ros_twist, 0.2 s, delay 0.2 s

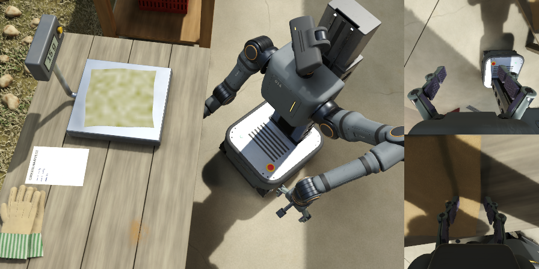R 518 -290 250, 6 -9 -99, -85 -53 0, 55. L 401 338 755, 0 0 -100, 0 -100 0, 106. Camera 903 357 2098, -29 -30 -91, -78 63 4

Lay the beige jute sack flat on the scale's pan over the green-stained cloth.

right_twist: {linear: {x: -0.001, y: 0.001, z: -0.005}, angular: {x: 0.00, y: 0.00, z: 0.00}}
right_gripper: {position: 0.055}
left_twist: {linear: {x: 0.000, y: 0.000, z: 0.000}, angular: {x: 0.00, y: 0.00, z: 0.00}}
left_gripper: {position: 0.106}
